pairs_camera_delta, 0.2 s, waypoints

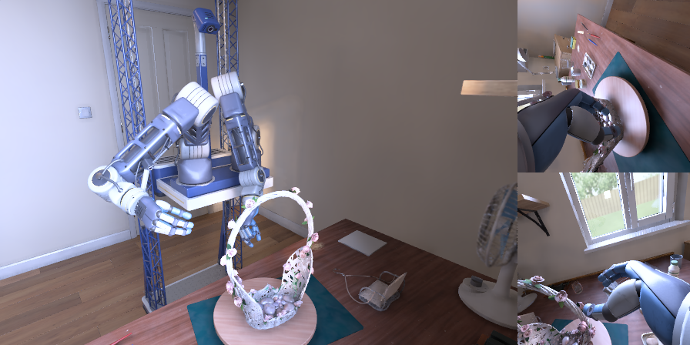R -162 111 662, 88 34 33, 24 29 -93, 44, tips 13 11 104, 20 68 105, 5 67 105, -8 34 55. L -13 230 970, 43 89 10, 62 -38 69, 14, tips 12 -21 104, 13 -57 106, 5 -37 62, -8 -34 56. Camera 678, 0 -95 -30

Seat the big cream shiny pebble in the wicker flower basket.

done
